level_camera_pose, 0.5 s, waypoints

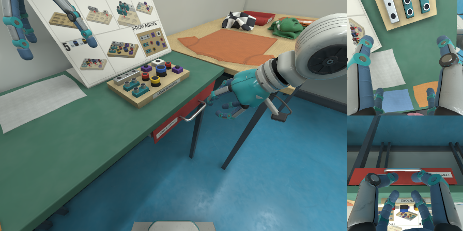R 126 246 281, -44 82 36, -90 -41 -16, 36, tips 0 -25 123, 24 0 123, 0 25 123, -25 0 123. L -232 87 301, 1 100 0, 98 -1 -22, 126, tips 0 73 123, 73 0 123, 0 -73 123, -73 0 123. Base. Head 0 46. Camera 1038, 0 72 70, 100 0 0
R532561320456582536410459484036t500500500i500500500m500500500r500500500 L442522325501600500598499478126t500500500i500500500m500500500r500500500 B500500500 E500500

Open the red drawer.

R520581332450576542413454481036t500500501
